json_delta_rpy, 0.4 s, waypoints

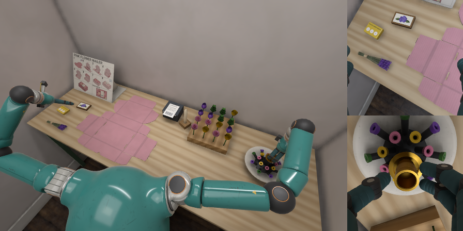R 320 -695 147, -1 1 -100, -76 65 2, 35, tips 0 -27 145, 12 25 146, -12 25 146. L 457 465 302, 60 23 -77, 7 -97 -23, 126, tips 0 75 145, 12 -74 147, -12 -74 147. Base. Camera -89 -236 898, 64 8 -76, 10 -100 -2

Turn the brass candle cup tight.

{"right": {"position": {"x": 0.9, "y": -0.6, "z": 0.1}, "rotation": {"roll": -0.3, "pitch": -0.4, "yaw": -0.4}, "grip": 0.21, "thumb": {"thumb_x": 0.0, "thumb_y": 3.5, "thumb_z": 0.0}, "index": {"index_x": 0.0, "index_y": -3.5, "index_z": 0.0}, "middle": {"middle_x": 0.0, "middle_y": -3.5, "middle_z": 0.0}}, "left": {"position": {"x": -0.1, "y": 0.1, "z": 0.1}}}
